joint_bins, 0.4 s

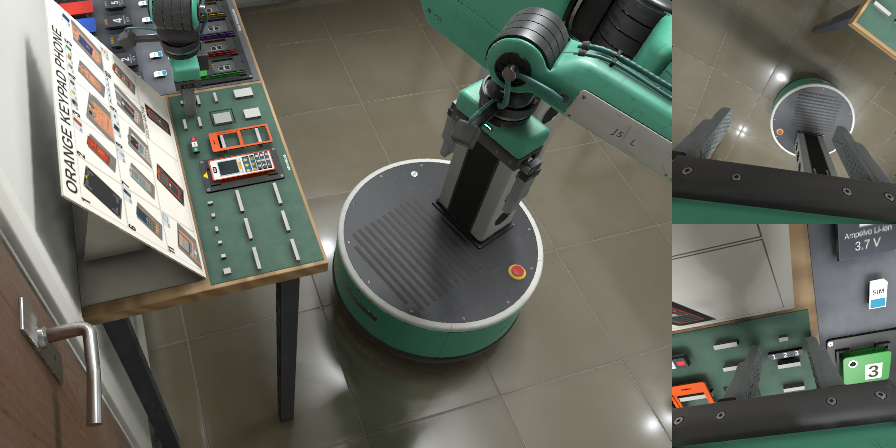R joints 91 56 -110 108 -96 72 -106, 544 -307 16, 1 -1 -100, -35 -94 1, 47. L joints 105 65 -84 133 108 -100 70, 398 269 252, 0 0 -100, 0 -100 0, 110. Torso joints 586. Base. Camera 928 568 893, -40 -43 -81, -79 61 7

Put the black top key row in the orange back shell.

128 128 128 128 128 128 128 82 128 128 128 128 128 128 128 255 128 128 128 128
